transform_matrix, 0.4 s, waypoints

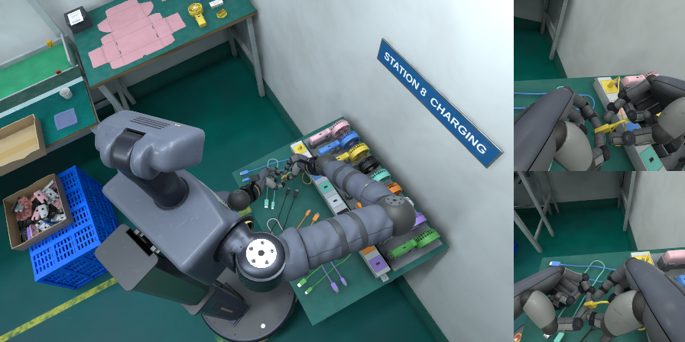R 402 -1 117, -54 26 -80, 66 72 -20, 8, tips 15 30 124, 15 63 125, 6 44 74, -10 40 66, -21 39 59. L 394 3 93, 63 -60 -49, -59 -78 20, 0, tips 17 -36 106, 19 -54 108, 7 -45 62, -10 -43 56, -22 -42 50. Base. Camera 19 -386 1224, 26 39 -88, 65 -75 -14
right matrix: -0.525 0.659 -0.539 0.402 0.637 0.724 0.265 -0.001 0.565 -0.204 -0.800 0.117; gripper: 0.008; thumb: 0.015 0.030 0.124; index: 0.015 0.063 0.125; middle: 0.006 0.044 0.074; ring: -0.010 0.040 0.066; little: -0.021 0.039 0.059
left matrix: 0.503 -0.588 0.633 0.394 -0.157 -0.783 -0.602 0.003 0.850 0.203 -0.487 0.093; gripper: 0.000; thumb: 0.017 -0.036 0.106; index: 0.019 -0.054 0.108; middle: 0.007 -0.045 0.062; ring: -0.010 -0.043 0.056; little: -0.022 -0.042 0.050
base: 0.000 0.000 0.000

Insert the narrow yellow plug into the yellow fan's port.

right matrix: -0.527 0.657 -0.539 0.401 0.637 0.725 0.262 0.000 0.563 -0.205 -0.801 0.116; index: 0.014 0.064 0.125; middle: 0.006 0.044 0.075; little: -0.020 0.039 0.059
left matrix: 0.503 -0.588 0.633 0.395 -0.157 -0.783 -0.602 0.003 0.850 0.204 -0.486 0.093; thumb: 0.018 -0.042 0.103; index: 0.020 -0.047 0.103
